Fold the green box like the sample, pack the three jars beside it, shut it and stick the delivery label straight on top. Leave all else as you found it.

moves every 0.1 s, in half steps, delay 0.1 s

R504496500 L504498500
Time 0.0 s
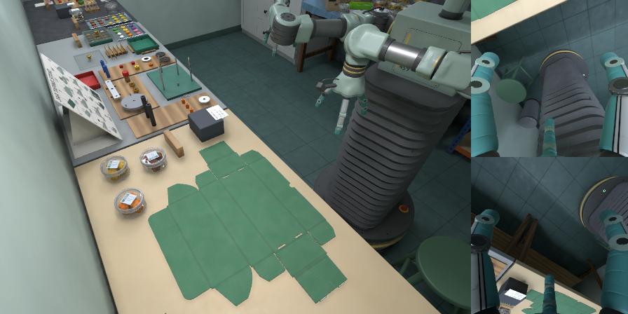C546 R548651576500600500566500425142t500418647i571541647m429541647e544604507 L581643433500600500433500575142t500582647i571459647m429459647e637586390

E510502
E534506
E568511
R502498500 E600516
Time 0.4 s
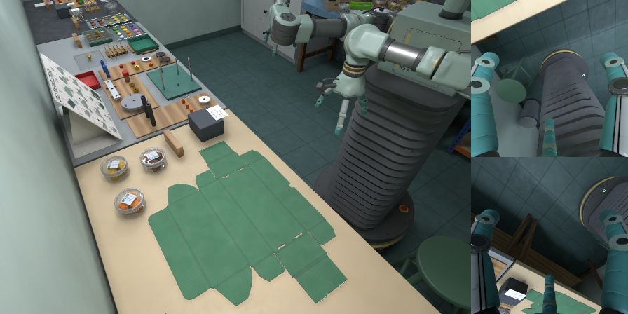C546 R548651576500600500566500425142t500418647i571541647m429541647e544603507 L581643433500600500433500575142t500582647i571459647m429459647e637586390

E620520
E624520
E610518
E580513
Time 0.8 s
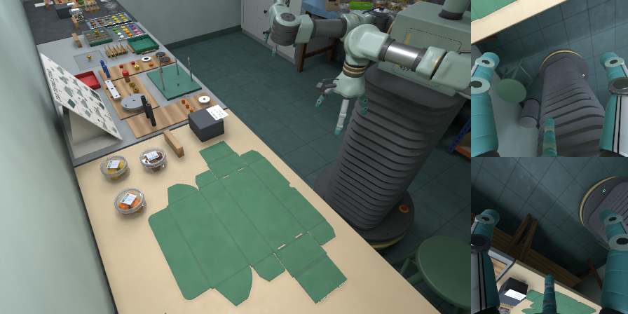C546 R548651576500600500567500425142t500418647i571541647m429541647e544604507 L581643432500600500433500575142t500582647i571459647m429459647e637586390

hold
hold
hold
hold
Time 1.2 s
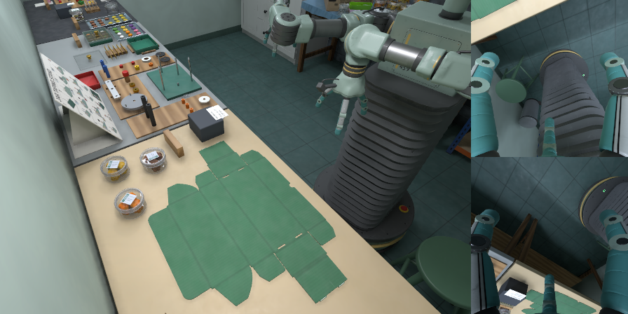C546 R548651576500600500567500425142t500418647i571541647m429541647e544604507 L581643433500600500433500575142t500582647i571459647m429459647e637586390

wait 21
R503496500
R503494500
R501490501503502500500
R500486503504504498500
R500480503508508497500
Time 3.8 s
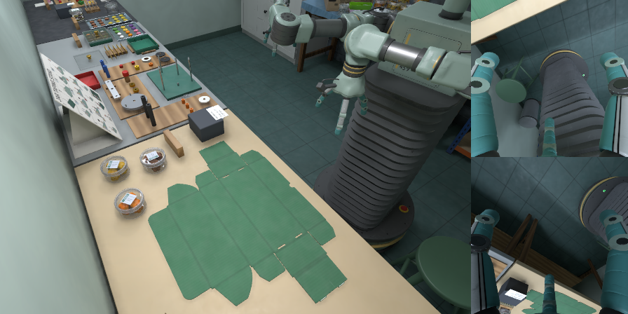C546 R548651576501600501566500425142t500418647i571541647m429541647e544604507 L581643433500600500433500575142t500582647i571459647m429459647e637586390

R499476504511510497500
R497470503514512494500
R495462503517514493500
R493456502519516493500
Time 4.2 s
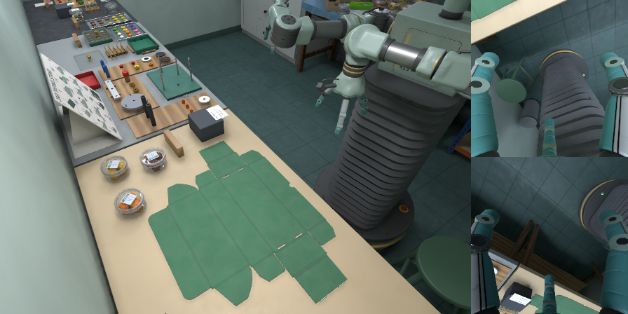C546 R547647577504600508561504421142t500418647i571541647m429541647e544605505 L581643433500600500433500575142t500582647i571459647m429459647e637586390

R492450500524520494500
R489446498527522494500
R488440495531524495500e507536474
R485434490534526495500e508540473
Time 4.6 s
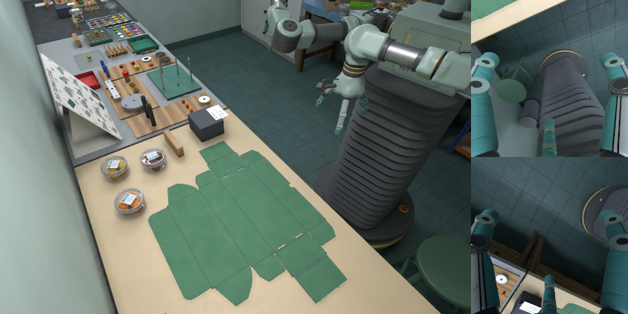C546 R545639577509597521552513416142t500418647i571541647m429541647e545609501 L581643432500600500433500575142t500582647i571459647m429459647e637586390

R482430481538528496500
R481426473542530498500
R479424463547532502500
R479420454551534506500
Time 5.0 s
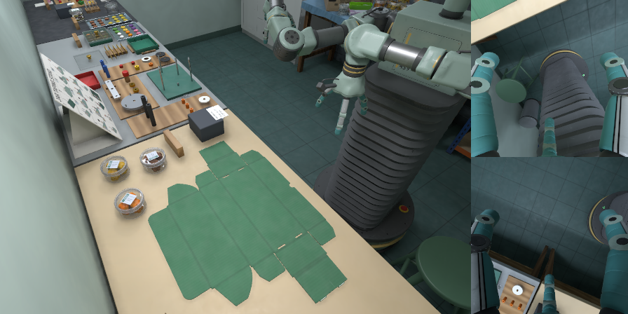C546 R542627574516590540539532413142t500418647i571541647m429541647e547615496 L581643433500600500433500575142t500582647i571459647m429459647e637585390

R478418443554534508500
R476418431557534514500
R475420416563534519500
R476424404567534524500
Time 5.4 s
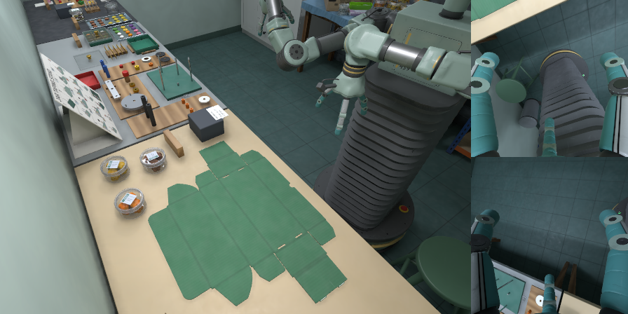C546 R539616566520578560522556420142t500418647i571541647m429541647e549621492 L581643432500600500433500575142t500582647i571459647m429459647e637585390

R479430388571532531500
R481438374573528538500
R486446359576522547500
R494456345577518555500
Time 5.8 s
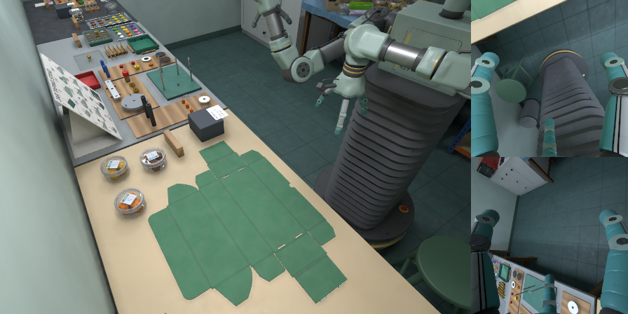C546 R535604549521553582498585447142t500418647i571541647m429541647e555631486 L581643432500600500433500575142t500582647i571459647m429459647e637585390

R500468331577512561500
R505480323579502562500
R494486329582484541500
R465492343586468494500
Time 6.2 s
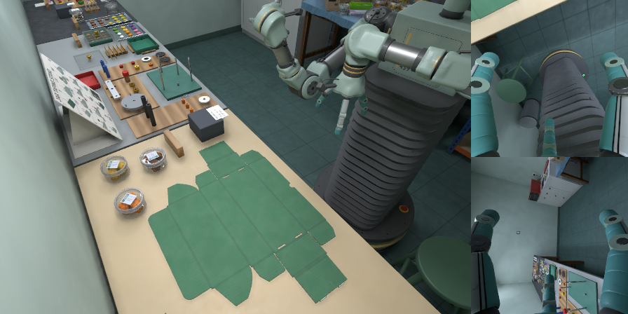C546 R533598523514518597467593487142t500418647i571541647m429541647e562643480 L581643432500600500433500575142t500582647i571459647m429459647e637585390

R432500357596464441500
R421506363608482406500e506574562
R444506367613518400500e492558576
R481504374614556417500e481540582
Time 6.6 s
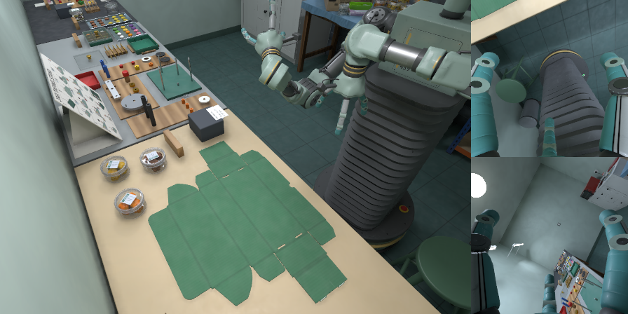C546 R524597499495465594492594534142t500418647i571541647m429541647e567655484 L581643432500600500433500575142t500582647i571459647m429459647e637585390

R517506381610584443500e471520587
R550506405599600476500e462508600
R583500440582600514500e450490619
R608498478564590546500e444474635
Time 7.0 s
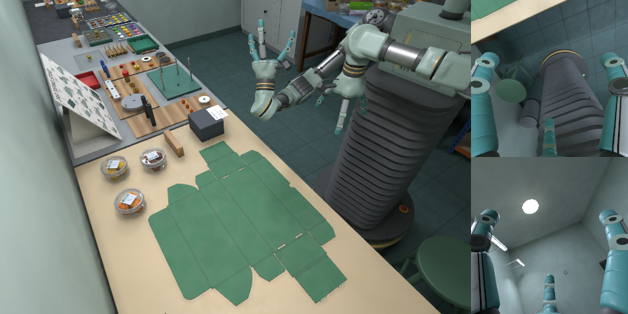C546 R527597479510419557540556572142t500418647i571541647m429541647e563661498 L581643432500600500433500575142t500582647i571459647m429459647e637586390

R622504507549578568500e443456645
R623522524538566577500e449444647
R617538537530558583500e458434647
R605548548525550586500e464422642
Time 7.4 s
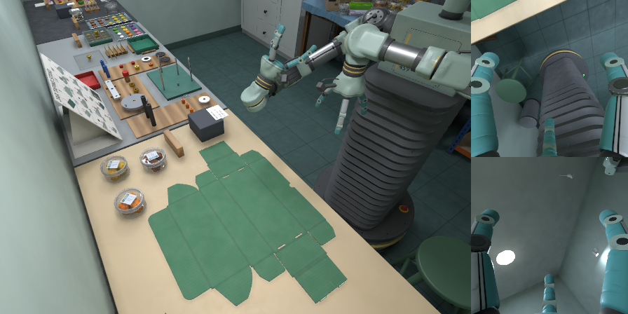C546 R546599478555419520551552569142t500418647i571541647m429541647e555656521 L581643433500600500433500575142t500582647i571459647m429459647e637585390

R590554561519544590500e473412642
R577560573515538591500e483402640
R565566587514530590500e495400638
R552572598514524587500e508402633
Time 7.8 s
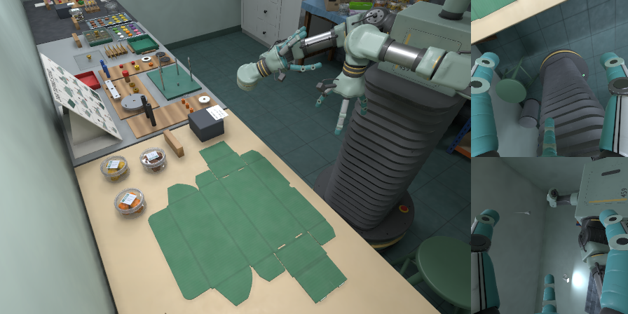C546 R562611488590458493536567565142t500418647i571541647m429541647e550640550 L581643433500600500433500575142t500582647i571459647m429459647e637586390

R543580602518518585500e519406624
R530592580534508582500e517418590
R516598527558502573500e502442534
R500594473574502561500e483466477
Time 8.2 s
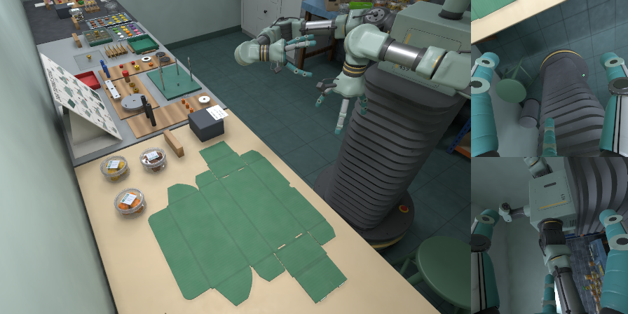C546 R567625500599497483514568572142t500418647i571541647m429541647e552628565 L581643433500600500433500575142t500582647i571459647m429459647e637586390

R488584436581508553500e471480442
R480574420579512549500e466478424
R474564421577518549500e467472423
R469556424571522550500e470466422
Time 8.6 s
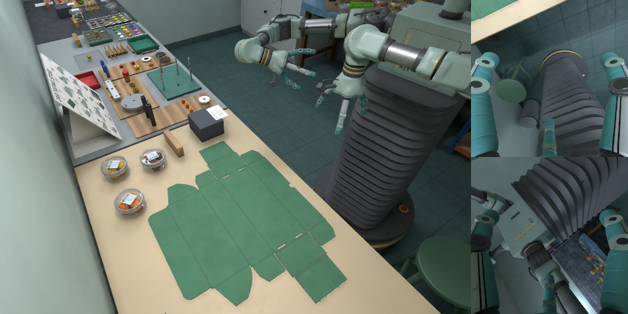C546 R565640491594533487501533594142t500418647i571541647m429541647e549624560 L581643432500600500433500575142t500582647i571459647m429459647e638586390

R463546430565528550500e475462429
R459538432561530552500e479460430
R454530435555534552500e480452432
R450522439550534552500e483452432
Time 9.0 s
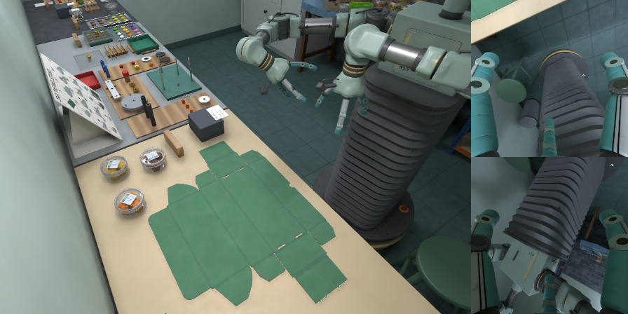C546 R558649480579560492511499599142t500418647i571541647m429541647e545618549 L581643433500600500433500575142t500582647i571459647m429459647e637586390

R446516444544536553500e486452437 L503498500
R445506448538536550500e492450442
R443500452534538549500e494450447
R442492457530538548500e497446449
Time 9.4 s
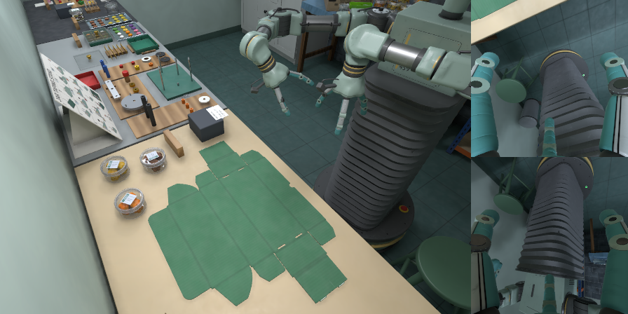C546 R548652471558581496533481592142t500418647i571541647m429541647e542610539 L581643432500600500433500575142t500582647i571459647m429459647e637586390

R445488459525536547500e499450451
R447482463520534544500e500452455
R449478468515532543500e502456462
R452474470512530540500e504458466
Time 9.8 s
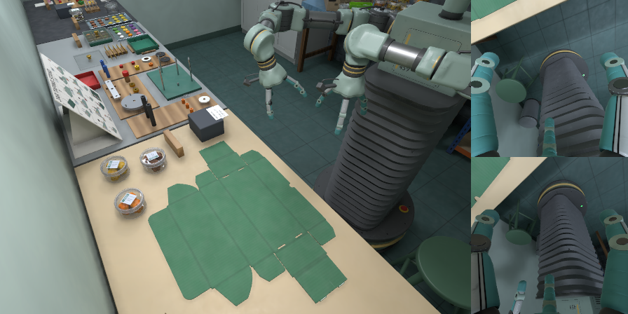C546 R537651464533594499558481579142t500418647i571541647m429541647e542600531 L581643432500600500433500575142t500582647i571459647m429459647e637586390

R456474474511528536500e505462470
R459474477506526532500e504466469
R463474481504524528500e504472474
R468474482504520525500e506472476
